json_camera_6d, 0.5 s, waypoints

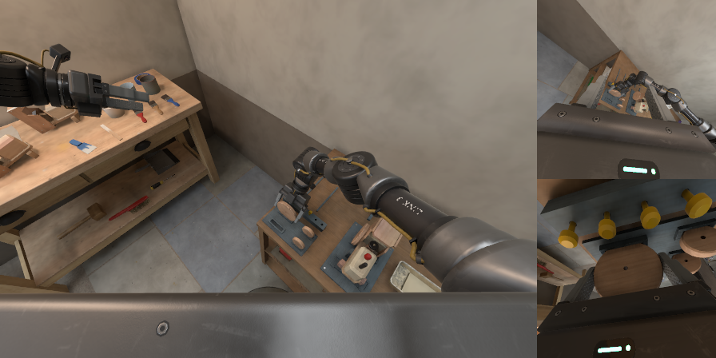R 80 142 859, -34 80 50, 73 56 -40, 105. L -317 -190 485, 75 -7 66, 66 0 -75, 70. Base. Head 0 55. Camera 1622, 0 -57 -82
{"right": {"position": [0.080, 0.142, 0.859], "rotation": [0.596, -0.227, 0.771, 0.728, 0.558, -0.399], "gripper": 0.105}, "left": {"position": [-0.317, -0.190, 0.485], "rotation": [-0.053, -0.997, -0.048, 0.660, 0.001, -0.752], "gripper": 0.070}, "base": [0.000, 0.000, 0.000], "head": [-0.002, 0.959]}

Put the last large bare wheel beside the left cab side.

{"right": {"position": [0.084, 0.124, 0.832], "rotation": [0.602, -0.221, 0.767, 0.722, 0.562, -0.404], "gripper": 0.094}, "left": {"position": [-0.317, -0.190, 0.485], "rotation": [-0.053, -0.997, -0.049, 0.660, 0.001, -0.751], "gripper": 0.070}, "base": [0.000, 0.000, 0.000], "head": [-0.002, 0.959]}
